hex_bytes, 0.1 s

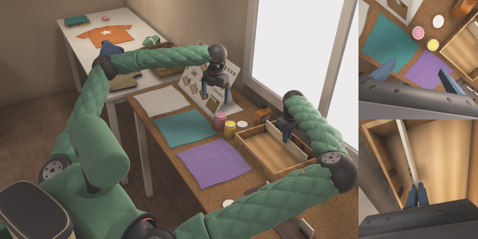R 440 986 1178, 0 100 1, -92 0 -40, 5. L 130 827 1304, 0 100 0, 76 0 -65, 110. Base. Camera 1057, -2 59 81, 100 4 0

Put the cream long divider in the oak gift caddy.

80080781B800800800FFF800800800800800800000800800800
